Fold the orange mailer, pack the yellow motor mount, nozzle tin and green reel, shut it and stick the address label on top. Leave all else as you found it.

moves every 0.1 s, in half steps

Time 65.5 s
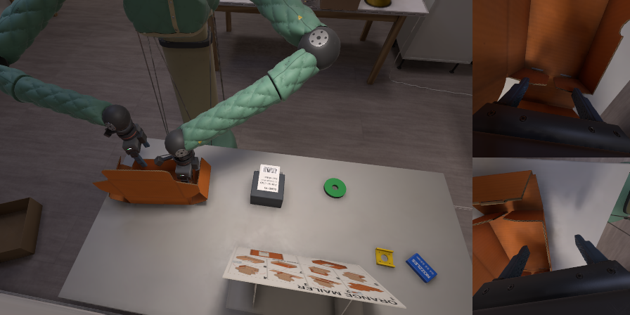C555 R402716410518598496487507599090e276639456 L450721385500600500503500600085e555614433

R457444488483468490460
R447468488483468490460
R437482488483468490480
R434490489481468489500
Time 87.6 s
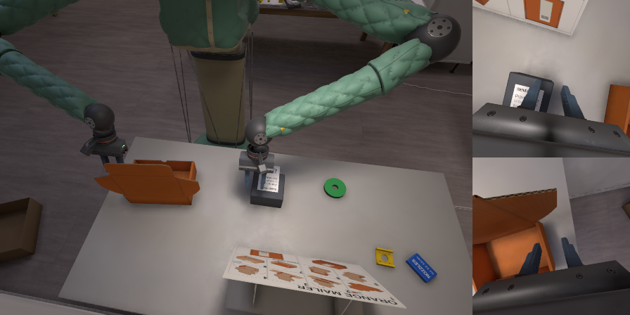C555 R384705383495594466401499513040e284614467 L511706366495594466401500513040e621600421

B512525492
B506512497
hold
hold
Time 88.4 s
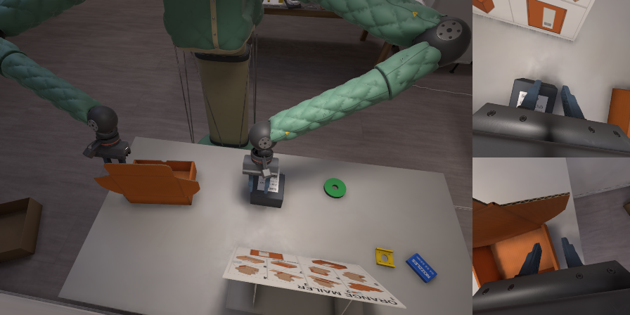C555 R387705381495594466401500513040e289614465 L513706363495594466401500513040e625600415

hold
hold
hold
hold
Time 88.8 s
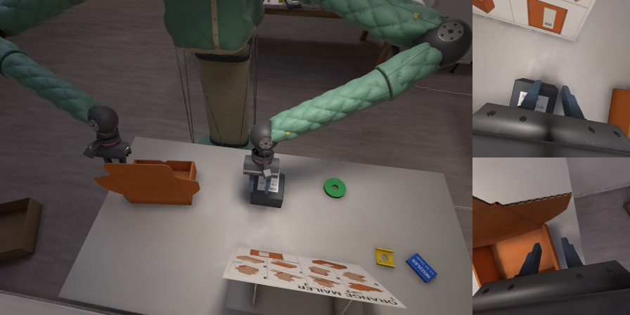C555 R387705381495594466401499513040e289614465 L513705363495594466401500513040e625600415

R482498514500498500500 L519500494500492500540
R466498527 L543506482502482501500
R449498539500496500500 L566510474503474502500
R439498550500494500500 L580512469505468504500e522498524
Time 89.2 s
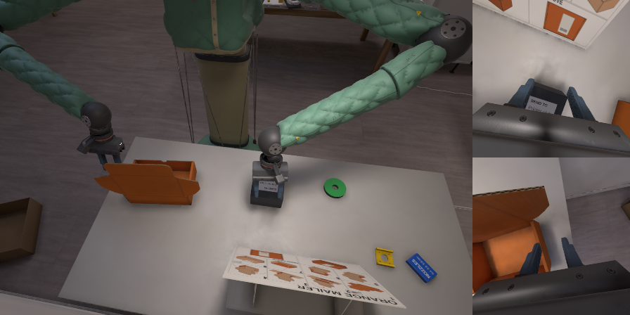C555 R379705387496594466401499511040e285612473 L523707359499594467400499499076e629600419

R430498555500492500500 L588514465505466504500e519496521
R423500558500492500500 L594514460505464504500e520502524
R424500556501494498500 L594514460503462502500e518506523
R432498552501494498500 L593516461503462502500e511504515
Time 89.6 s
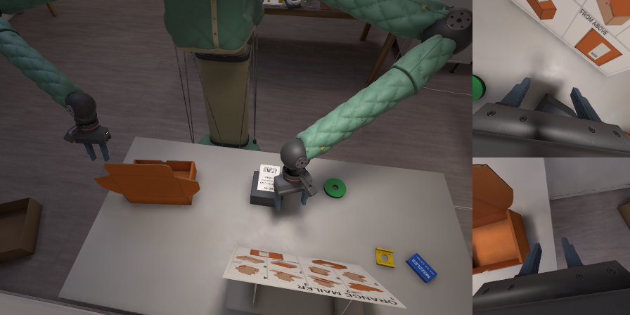C555 R363705398498594466400500506040e277607492 L542711351505596471404496473080e634600426

R444500543500494500500 L594516460505462504500e507500510
R459500532 L591514460505464504500
R477498518 L593514461505464504500
L594516462505462504500
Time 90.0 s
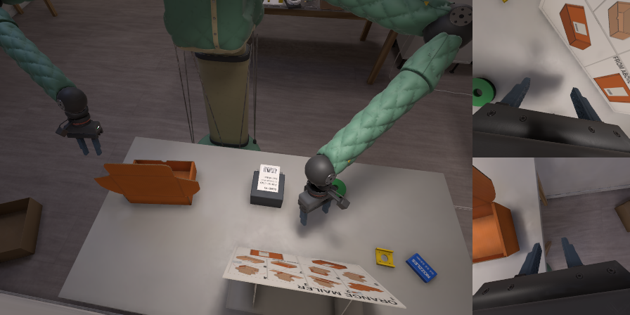C555 R356706404499594466400500504040e274603504 L562715342509597477415495448080e638600431

L596516461503462502500e498506499
L590514462503464502500e496502495
L593514461505462504500e493504490
L592514463505462504500
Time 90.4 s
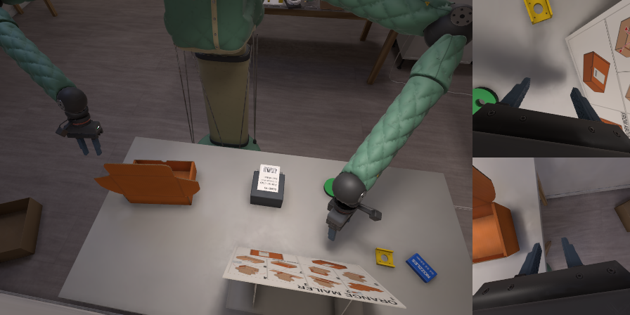C555 R356706404499594466400500504040e274604504 L581719334512598483432496426080e639600432

L590512464504462501500
L592514463504462501500
L592514463505462504500
L590514462505462504500e479514475
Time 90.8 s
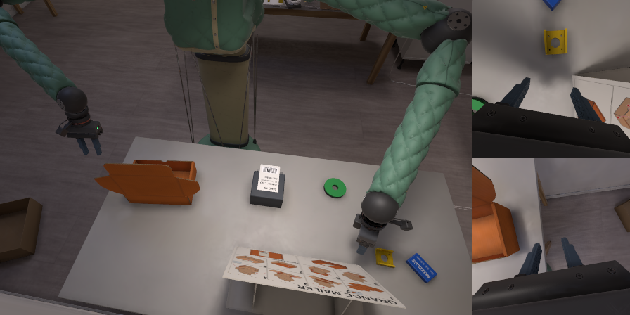C555 R356705404498594466400500504040e274604504 L601722326514599491456498410080e638603431

L586514464503464502500e475512470
L580512465503468502500e474516468
L570508472503472502500e476520472
L550504479502478501500e475518470
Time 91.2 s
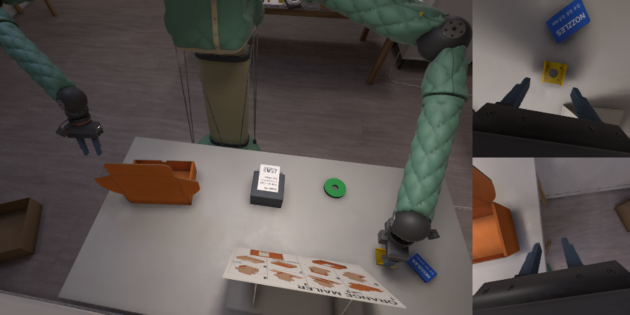C555 R356706404498594466400500504040e274604504 L617725318513599497477500403080e635605428

L527500490500488500500e481512479
hold
hold
hold
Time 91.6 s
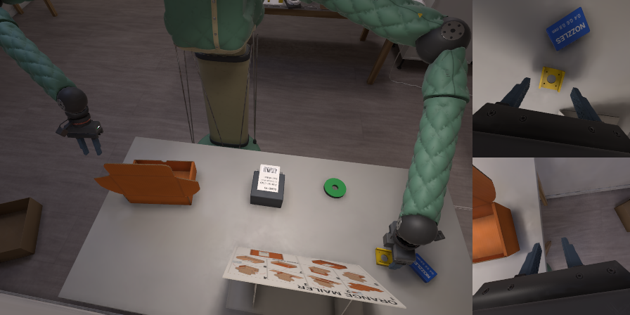C555 R356705404498594466400500504040e274603504 L619726318513599497480500402080e634606427

hold
hold
R497500500
L500496500
R499500502
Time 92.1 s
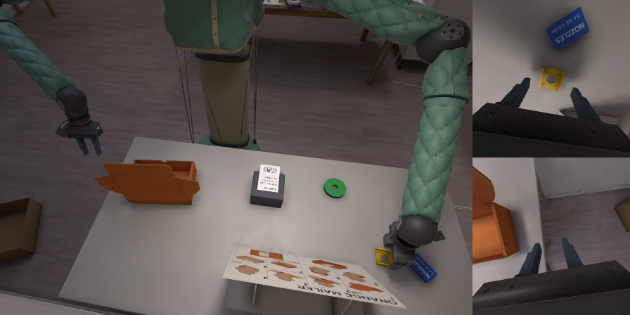C555 R356706403498594466400500504040e274603504 L619726317513599497480500402080e634606426

hold
L498496503
hold
L499506502
L501524498
L501540496
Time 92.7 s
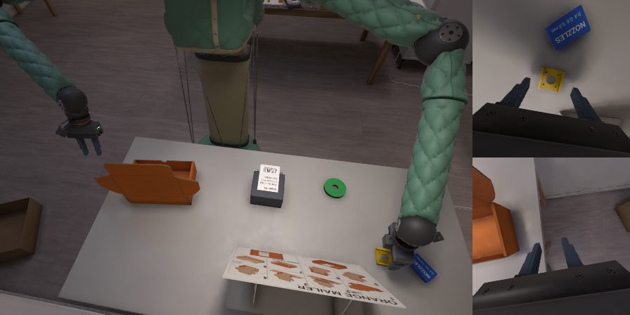C555 R356706403498594466400500504040e274604504 L619728317513599497480500402080e633607425

L500544497
L500542500
L499532502
L499518502
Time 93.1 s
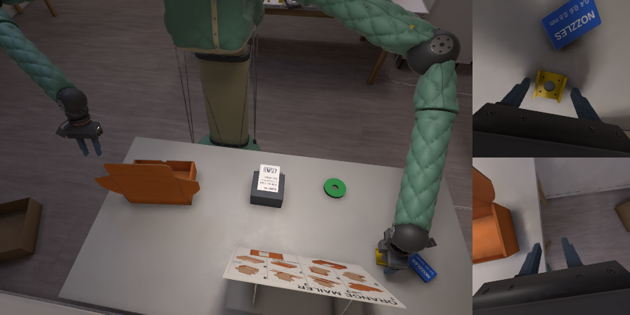C555 R356706403498594466400500504040e274604504 L620738316513599497480500402080e629612423

hold
hold
L499496504501500498482
hold
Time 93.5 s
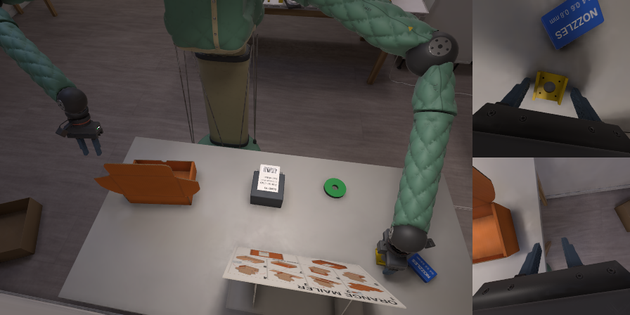C555 R356706403498594466400500504040e274604504 L620739316513599497480500402080e629613422

L499496502
hold
L499496502498500499488
hold
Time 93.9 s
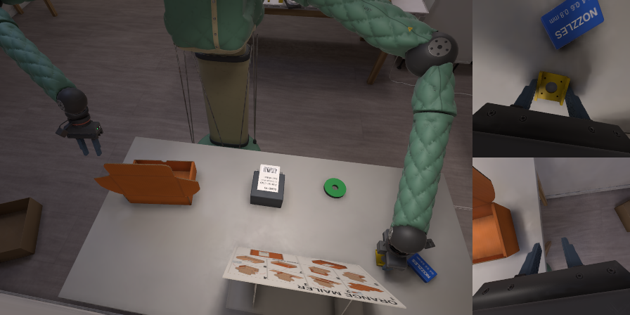C555 R356706403498594466400500504040e274604504 L620739316514599497480500402053e629613422

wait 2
L499496502500500500496
L499492502
L498472503e496490495
L494448505499502502500e506478499
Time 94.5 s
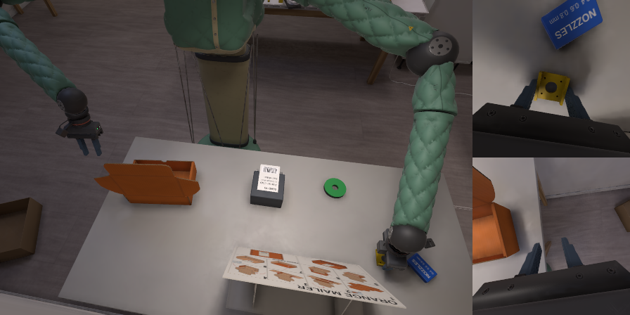C555 R356706403498594466400500504040e274604504 L619737316514599497480500402053e629612423

L486422509499504502500e514468505
L475408514500506500500
L463400517500506500500
L450402521502508501500
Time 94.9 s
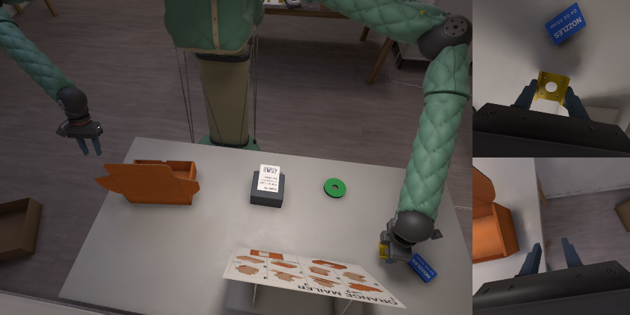C555 R356706404498594466400500504040e274604504 L615720318514599496476499403053e635603428

L445400522502510501500
L445402522501510498500e508466506
L443402523501510498500e506466505
L445400524500510500500e507470508
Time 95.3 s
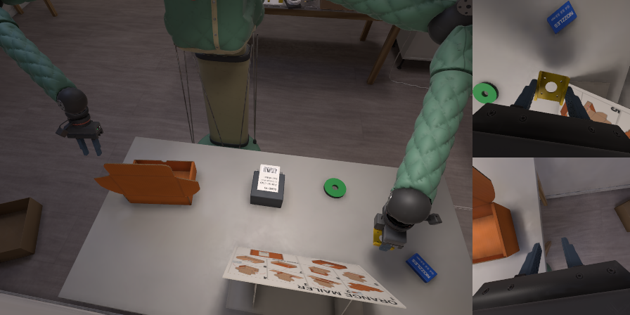C555 R356706403498594466400500504040e274604504 L603700322514599495469500405053e640595434

L445402524502510501500e505476506
L445402524502510501500e502476501
L445404524500510500500e502480501
L445404522500510500500e499478494
